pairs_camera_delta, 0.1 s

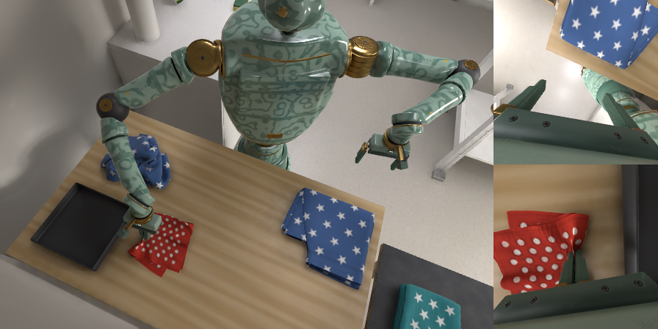R -352 250 1077, -15 69 71, -96 -28 8, 2. L 429 -6 1027, -5 50 87, -98 -19 5, 108. Base. Camera 1090, 5 -50 -86

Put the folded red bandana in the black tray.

R: position x=-4 y=+1 z=-2 rotation rx=-0.3 ry=-0.3 rz=+0.2 grip=-1 | L: position x=+0 y=+0 z=+0 | base forward=+0 left=+0 turn_left=+0.0
